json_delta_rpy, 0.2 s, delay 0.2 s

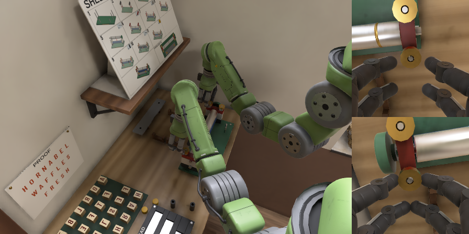R 495 -442 936, 0 0 -100, 2 100 0, 23, tips 19 -20 146, 18 20 146, -18 7 145, -18 -8 144. L 464 -148 951, 0 0 -100, 3 100 0, 31, tips 19 24 146, 18 -23 146, -18 -23 146, -18 23 147. Base. Camera 211 371 1678, 34 -62 -71, -87 -49 2

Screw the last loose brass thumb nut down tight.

{"right": {"position": {"x": 0.2, "y": 0.0, "z": -0.3}, "grip": 0.02, "thumb": {"thumb_x": -0.2, "thumb_y": 5.4, "thumb_z": -3.5}, "index": {"index_x": 0.0, "index_y": -4.9, "index_z": -5.9}, "middle": {"middle_x": 0.0, "middle_y": -4.8, "middle_z": -6.0}, "ring": {"ring_x": 0.0, "ring_y": 4.9, "ring_z": -6.0}}, "left": {"position": {"x": 0.3, "y": -0.2, "z": -0.2}}, "base": {"forward": 0.1, "left": 0.0, "turn_left": 0.0}}
